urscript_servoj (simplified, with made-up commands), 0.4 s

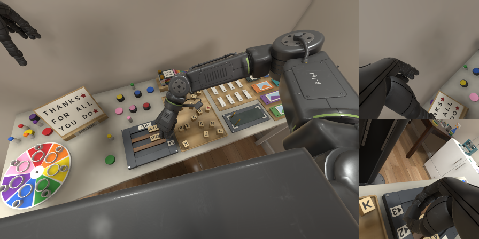R joints 86 32 -110 111 115 -52 -70, 338 -22 86, 0 0 -100, -69 73 0, 22, tips 13 22 104, 20 57 105, 5 57 105, -8 34 49, -18 33 44. L joints 147 62 -124 117 91 -72 52, 482 260 393, 0 0 -100, -100 0 0, 81, tips 13 10 103, 18 -89 104, 3 -90 105, -11 -90 102, -24 -88 86. Torso joints 739. Base. Head -13 61. Camera 117 -13 590, 47 -10 -88, -22 -98 0
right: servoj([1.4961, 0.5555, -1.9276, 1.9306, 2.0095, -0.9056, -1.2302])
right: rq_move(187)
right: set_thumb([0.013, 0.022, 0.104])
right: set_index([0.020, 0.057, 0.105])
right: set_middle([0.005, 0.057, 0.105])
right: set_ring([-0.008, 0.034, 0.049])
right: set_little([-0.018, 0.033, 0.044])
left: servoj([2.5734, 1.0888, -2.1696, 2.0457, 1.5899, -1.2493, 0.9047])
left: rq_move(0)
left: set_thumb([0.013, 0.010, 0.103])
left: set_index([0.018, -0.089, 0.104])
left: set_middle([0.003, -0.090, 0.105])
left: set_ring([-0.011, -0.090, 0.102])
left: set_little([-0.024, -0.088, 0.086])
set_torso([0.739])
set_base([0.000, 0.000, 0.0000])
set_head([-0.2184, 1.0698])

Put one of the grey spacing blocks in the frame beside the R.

right: servoj([1.4762, 0.1847, -1.8859, 1.5932, 2.1425, -1.2544, -1.6984])
right: rq_move(234)
right: set_thumb([0.013, 0.033, 0.101])
right: set_index([0.019, 0.051, 0.104])
right: set_middle([0.005, 0.051, 0.103])
right: set_ring([-0.008, 0.035, 0.048])
right: set_little([-0.018, 0.034, 0.044])
left: servoj([2.5763, 1.0885, -2.1673, 2.0429, 1.5951, -1.2522, 0.9014])
set_torso([0.737])
